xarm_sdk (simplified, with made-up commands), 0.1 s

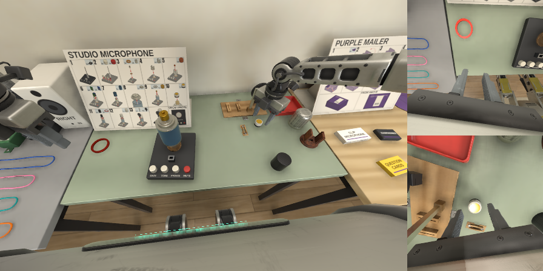R 478 -294 46, 0 1 -100, -87 -50 0, 54. L 330 340 191, 0 0 -100, -26 -97 0, 32. Base. Head -6 55. Camera 112 -8 477, 57 -6 -82, -10 -99 0
right.set_servo_cartesian([477.9, -294.1, 46.5, 179.9, 0.5, -60.0])
right.set_gripper_position(416)
left.set_servo_cartesian([329.9, 340.0, 191.0, 179.8, -0.2, -14.9])
left.set_gripper_position(249)
base.move(0.0, 0.0, 0.0)
head.move(-6.0, 55.0)

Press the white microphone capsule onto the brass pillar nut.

right.set_servo_cartesian([478.7, -293.4, 47.3, 180.0, 0.4, -60.1])
left.set_servo_cartesian([329.7, 340.4, 191.1, 179.9, -0.2, -14.9])
